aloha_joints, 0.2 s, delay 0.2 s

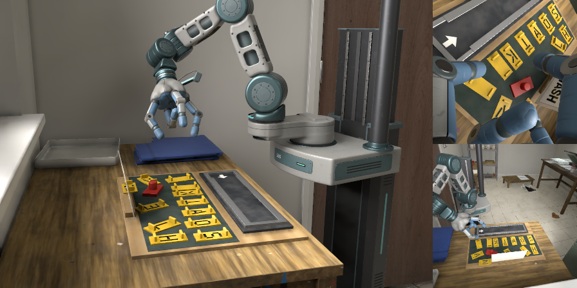R joints 7 39 15 117 -64 56 15, 514 -29 145, 9 62 -78, 99 -13 2, 75, tips 0 -47 158, 62 0 158, 0 47 157, 24 0 98. Torso joints 528. Camera 1049 1141 425, -48 -85 -24, -87 49 1
[0.114, 0.675, 0.254, 2.043, -1.120, 0.981, 0.257, 0.47, 0.000, -0.047, 0.158, 0.062, 0.000, 0.158, 0.000, 0.047, 0.157, 0.024, 0.000, 0.098, 0.528]

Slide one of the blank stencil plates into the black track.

[0.058, 0.752, 0.294, 2.032, -1.121, 1.021, 0.203, 0.47, 0.000, -0.047, 0.157, 0.062, 0.000, 0.158, 0.000, 0.047, 0.158, 0.023, 0.000, 0.098, 0.529]
